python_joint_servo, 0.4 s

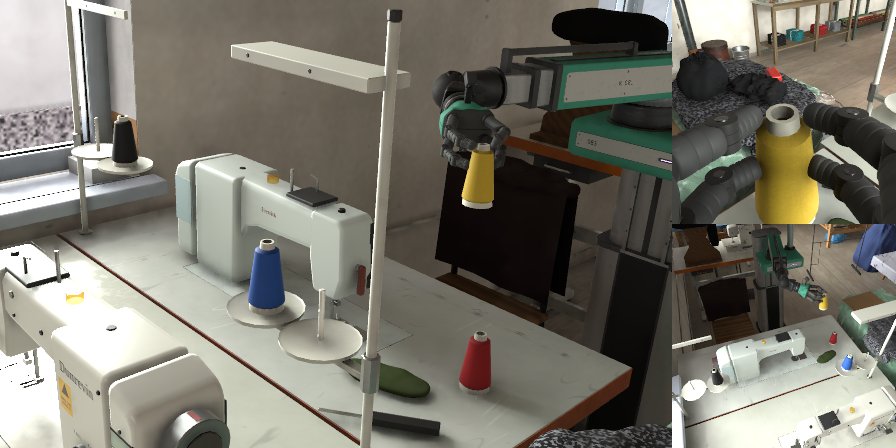R joints 13 30 52 77 -66 5, 743 62 374, 59 78 -21, 79 -61 0, 23, tips 18 -20 146, 18 19 146, -18 21 146, -18 -22 146. Torso joints 897. Camera 1787 816 735, -64 -67 -37, -73 68 4
arm.servo_j([0.232, 0.030, 0.052, 1.337, -1.160, 0.096])
arm.gripper.move(0.023)
arm.move_thumb(0.018, -0.020, 0.146)
arm.move_index(0.018, 0.019, 0.146)
arm.move_middle(-0.018, 0.021, 0.146)
arm.move_ring(-0.018, -0.022, 0.146)
torso.move(0.897)

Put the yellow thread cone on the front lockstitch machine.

arm.servo_j([0.156, 0.064, 0.086, 1.302, -0.970, 0.155])
arm.gripper.move(0.008)
arm.move_thumb(0.018, -0.010, 0.142)
arm.move_index(0.018, 0.002, 0.139)
arm.move_middle(-0.018, 0.008, 0.142)
arm.move_ring(-0.018, -0.006, 0.140)
